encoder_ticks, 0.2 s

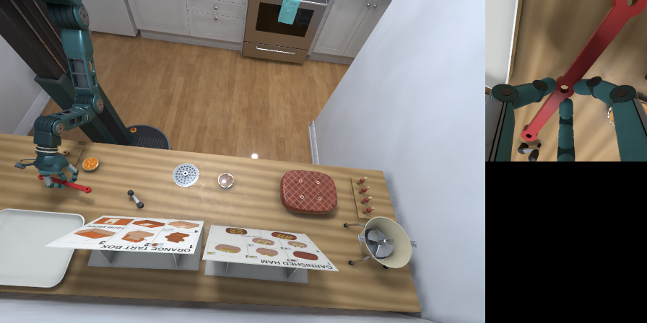R joints 87 30 99 -9 -74 -168, 94 -554 80, 1 -26 -97, 17 95 -26, 23, tips 0 -23 152, 17 10 151, -14 8 151. Torso joints 675. Base. Camera 743 -857 980, 7 47 -88, 99 6 11
3034,2386,3170,1946,1206,141,23,0,-23,152,17,10,151,-14,8,151,675,0,0,2048

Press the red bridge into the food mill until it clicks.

3019,2329,3257,1948,1309,148,8,0,-10,147,9,2,146,-6,0,146,675,0,0,2048
